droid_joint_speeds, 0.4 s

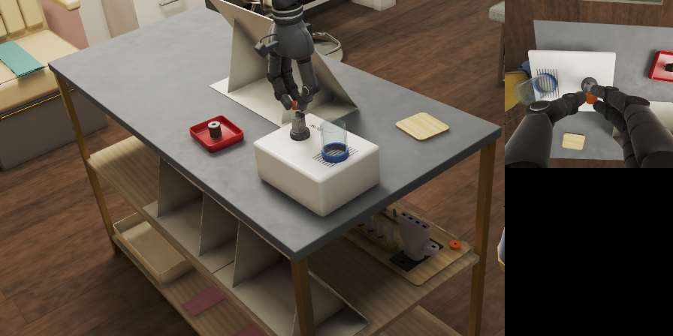R joints 128 8 -110 107 -65 31 -161, 637 136 189, 0 1 -100, 99 -15 0, 8, tips 0 -15 176, 15 12 176, -15 18 178. Torso joints 589. Base. Camera -237 979 844, 65 -52 -55, -69 -72 -14

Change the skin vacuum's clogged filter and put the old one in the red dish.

[-0.01, -0.01, 0.00, 0.01, 0.00, -0.01, 0.01, 1.00, 0.000, 0.000, 0.000, 0.000, 0.000, 0.000, 0.000, 0.000, 0.000, 0.000, 0.000, 0.000, 0.000]
